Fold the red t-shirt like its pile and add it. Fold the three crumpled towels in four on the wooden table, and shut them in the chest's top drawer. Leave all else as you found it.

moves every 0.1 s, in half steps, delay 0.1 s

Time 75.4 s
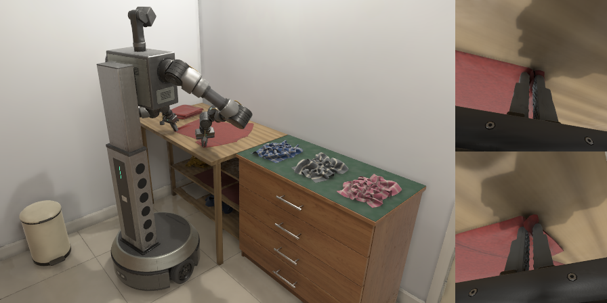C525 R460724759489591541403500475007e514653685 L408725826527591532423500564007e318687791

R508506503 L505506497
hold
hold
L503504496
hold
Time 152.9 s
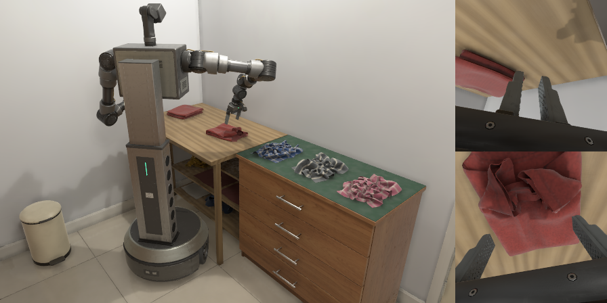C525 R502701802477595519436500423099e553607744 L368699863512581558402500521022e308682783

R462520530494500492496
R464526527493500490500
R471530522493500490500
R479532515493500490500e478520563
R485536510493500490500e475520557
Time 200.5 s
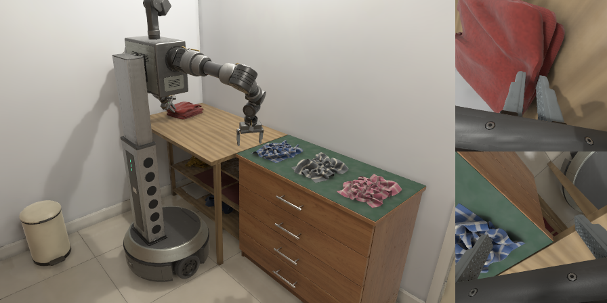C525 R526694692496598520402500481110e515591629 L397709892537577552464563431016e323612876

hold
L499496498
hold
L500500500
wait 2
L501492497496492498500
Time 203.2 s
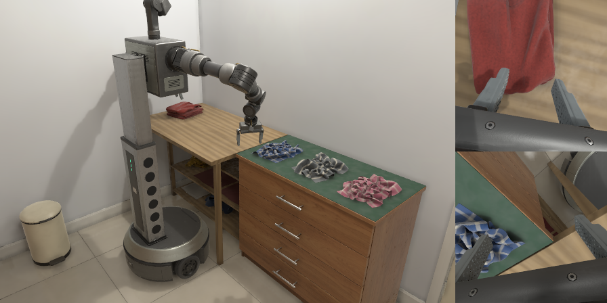C525 R526694692496598520402500481110e515591629 L409685895523592533566510426058e336601884

L518492515492482495500
L510496508496490498500
L502498503499496498503
hold
hold
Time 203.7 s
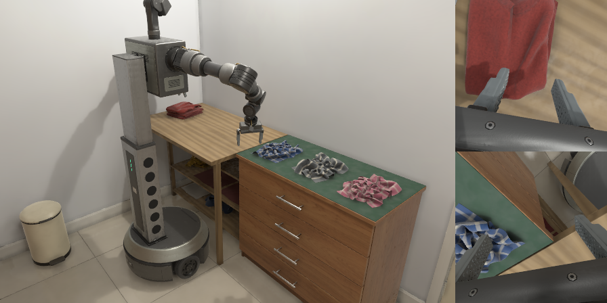C525 R526694692496598520402500481110e515591629 L414683898522593531576503436058e340601885

hold
hold
L506490513502500499507
L511480526502498496520
L518468541503494493500
L522460548505492492513
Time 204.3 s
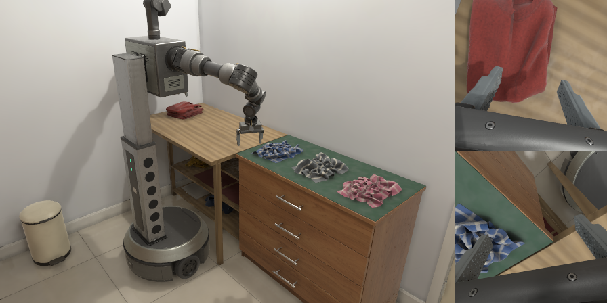C525 R526694692496598520402500481110e515591629 L415681901523592532577503436081e340601886

L525456553506494491500
L522458552506494491506
L519466542505494492500
L512476528
L507486515502498499500
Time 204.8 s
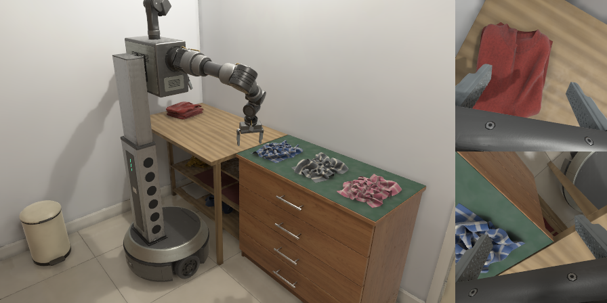C525 R526694692496598520402500481110e515591629 L420671913527589537580500441100e341598886

hold
hold
hold
L508504493500508504500
L513508487502516511500
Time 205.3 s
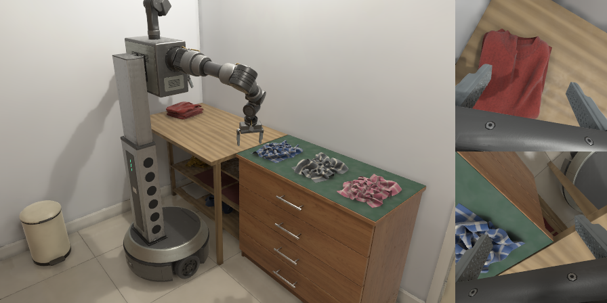C525 R526694692496598520402500481110e515591629 L421670915527589538581500441100e342598887

L521512480503524517500
L524516478504528521500
L528518476503530524500
L526518477503530524500e559498509
L523520477505532523500e558490507
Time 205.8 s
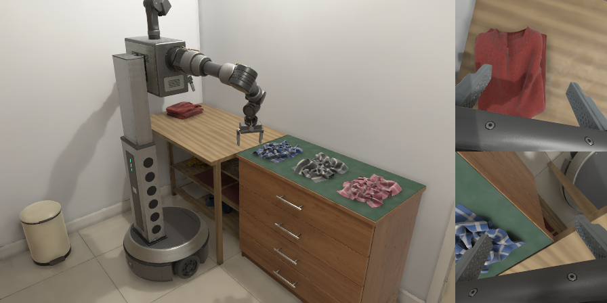C525 R526694692496598520402500481110e515591629 L427673910520592534564514424100e352600888

L522522478505532523500e558482507
L520524479505532523500e561478505
L519522481505530523500e565476503
L519522481503530524500e561486500
L517524482503530524500e560486499
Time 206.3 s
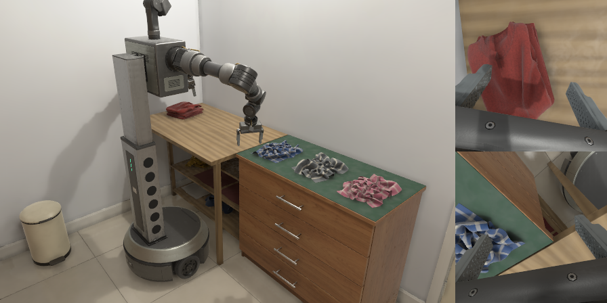C525 R526695692496598520402500481110e515591629 L432679904511594534536528411100e367595890

L516526483502532522500e558490495
L514528485501532521500
L513528483498532520500
L511530484497532518500
L511534484497534518500
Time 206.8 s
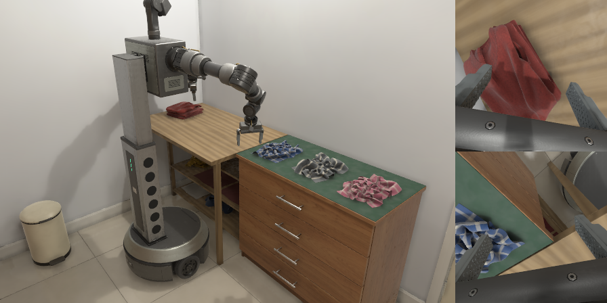C525 R526694692496598520402500481110e515591629 L436686900502595532503532405100e381594889

L511536484495534519500
L511538484495534519500
L511538484495534519500
L510540485497534518500
L508540486497534518500
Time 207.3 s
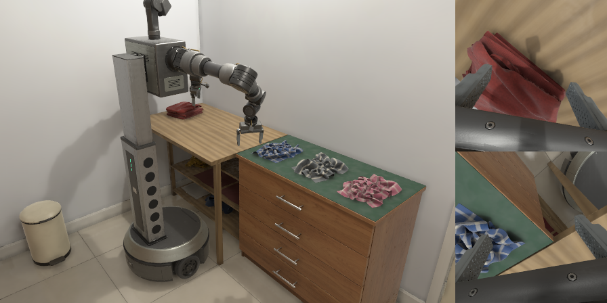C525 R526694692496598520402500481110e515591629 L439696896495596529469526409100e390599886

L506544487495532519500
L507542489494532518500
L505534490497526514500
L503524493499518510500
L500512496500510504500
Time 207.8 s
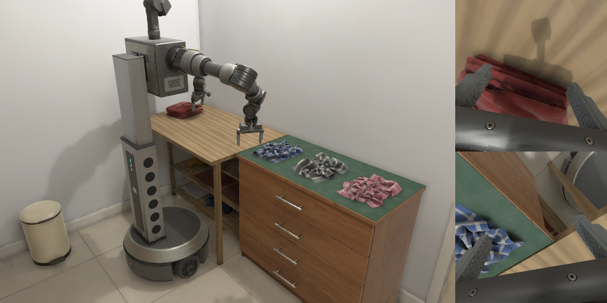C525 R526695692496598520402500481110e515591629 L441705893489595528444517419100e400604881

hold
L498500501
hold
L499498503498500501496
L496488512497502502500
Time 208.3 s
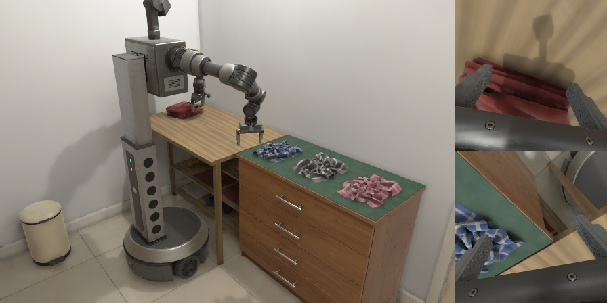C525 R526694692496598520402500481110e515591629 L441707893488595529440516422100e401605881

L489476525492506502488
L482472536490512503500
L480472545486516504493
L476476549486516504500
L478484548486516504494
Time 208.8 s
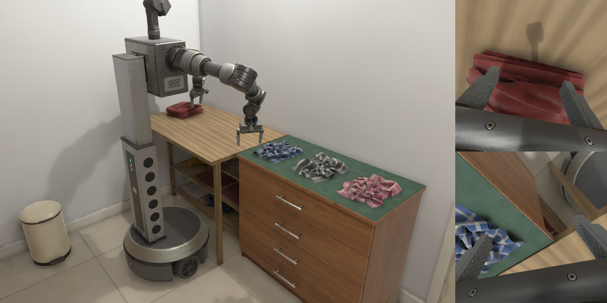C525 R526694692496598520402500481110e515591629 L437701901488597522433508426081e397600883

L478492548486516504500
L479500546487516501497
L478514544488516496500
L479526543489516493500
L481528535491512494500
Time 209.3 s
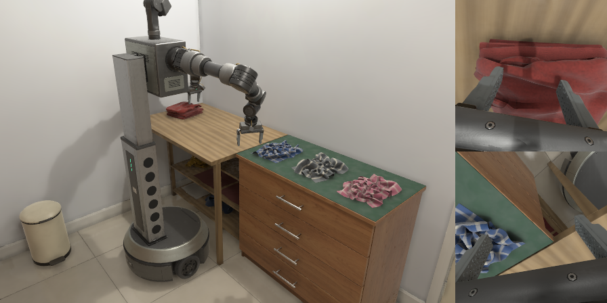C525 R526695692496598520402500481110e515591629 L432702913490599512423500436072e392598885

L488522523494508494500
L495512510
L498504504499502498500
hold
hold
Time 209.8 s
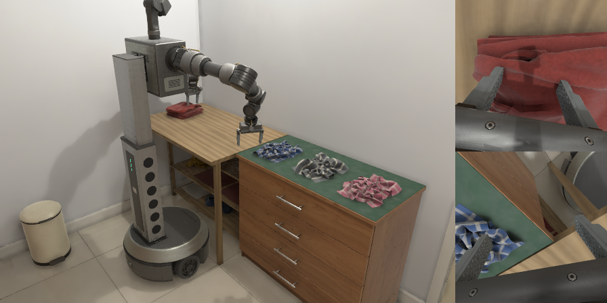C525 R526695692496598520402500481110e515591629 L429705917494599508419500441072e391601885

hold
hold
L500500500
L500504500
L500508500
L500512500
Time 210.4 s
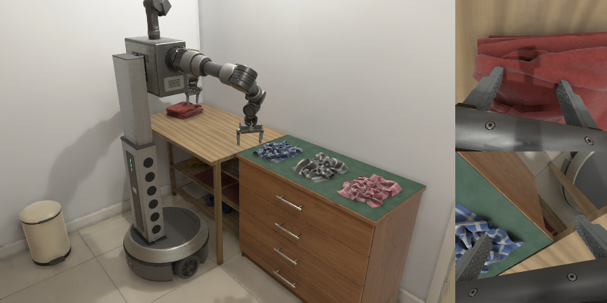C525 R526695692496598520402500481110e515591629 L429706917494599508419500441072e391602885

L500512500
L500512500500500500497
L499512498500500500496
L499512498
L500512500
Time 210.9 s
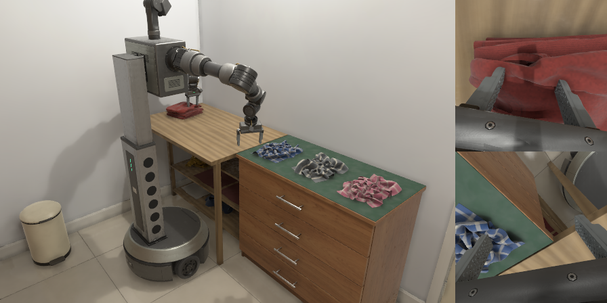C525 R526694692496598520402500481110e515591629 L429709917494599508419500441068e392604884

L501512502
L500512500
L500512500500500500503
L500512500
L500512500
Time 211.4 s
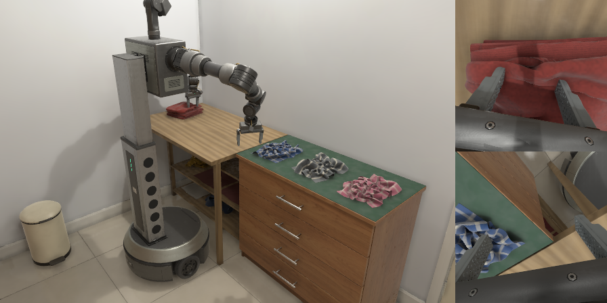C525 R526694692496598520402500481110e515591629 L430712917494599508420500441069e393606883

L499512498500500500497
L500498500
L500496500500500500490
L501498502500500500505
L500502500500500500509
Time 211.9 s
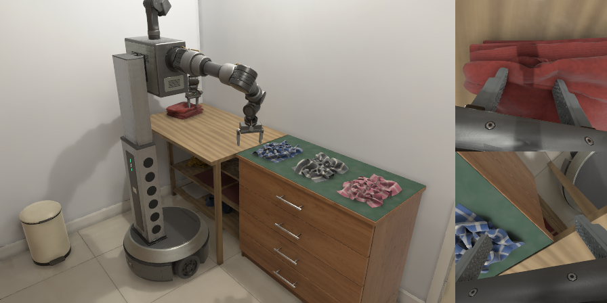C525 R526695692496598520402500481110e515591629 L430713917494599508420500441060e393607883

hold
hold
hold
hold
L499484498503500501500
L501468497503498501500
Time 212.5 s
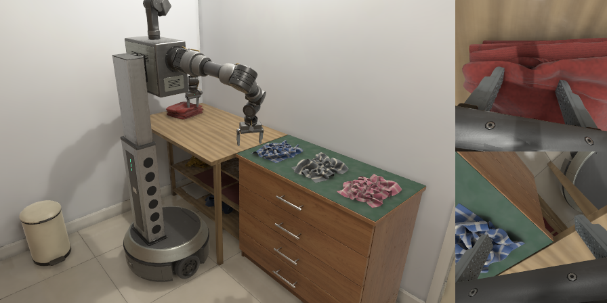C525 R526694692496598520402500481110e515591629 L430713917494599508420500441069e394607883

L501454495505496501500
L503452489507494503506
L505460485507490503500
L509470483508486502512
L514476477511484503500
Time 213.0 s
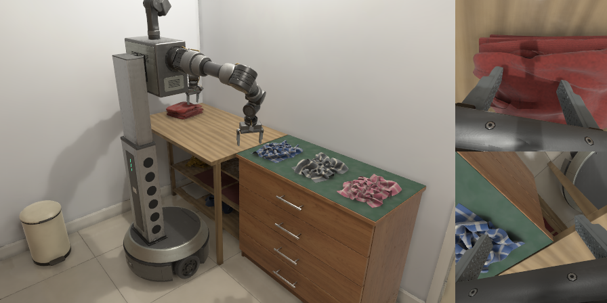C525 R526694692496598520402500481110e515591629 L430703915491599512422501437076e390600886

L519478470511484503505
L522480463511484503500
L526482458511484503506
L531484451511486503500
L535488446511486503505
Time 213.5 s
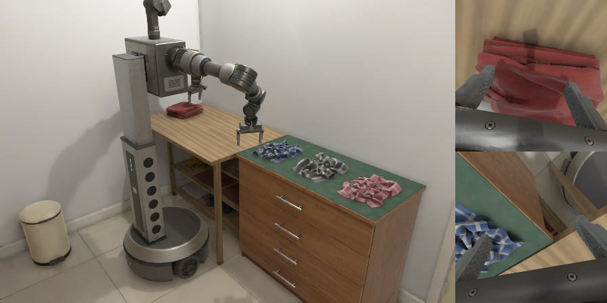C525 R526694692496598520402500481110e515591629 L435697907487597521432507427092e394597885

L539490441511484503500e559492478
L542494437511484503500e571484471
L534496449508488502500e565486472
L526498461505492501500e549492477
L511498479
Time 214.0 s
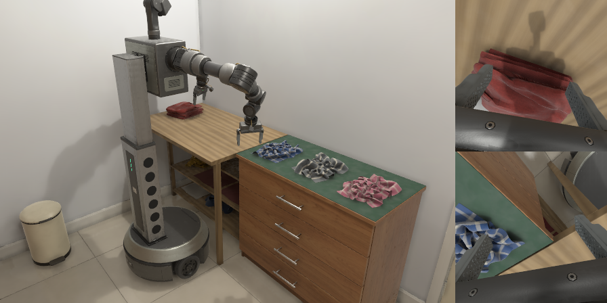C525 R526695692496598520402500481110e515591629 L445695893482594528441513420097e408595879

L503500493500498500503
hold
hold
hold
hold
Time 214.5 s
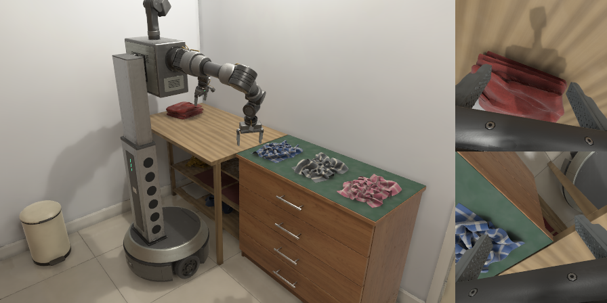C525 R526694692496598520402500481110e515591629 L446695890481594528443513419100e411594878

hold
hold
E498500
E484499
E456498
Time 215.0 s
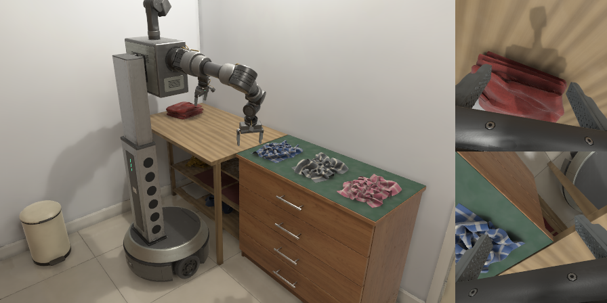C525 R526694692496598520402500481110e515591629 L446695890481594528443513419100e411594878

E421496
E389494
E368493
E359493
E365493
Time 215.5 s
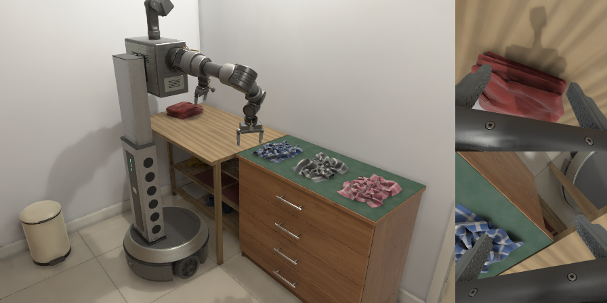C525 R526695692496598520402500481110e515591629 L446695890481594528443513419100e411594878

E384494
E415496
hold
hold
hold
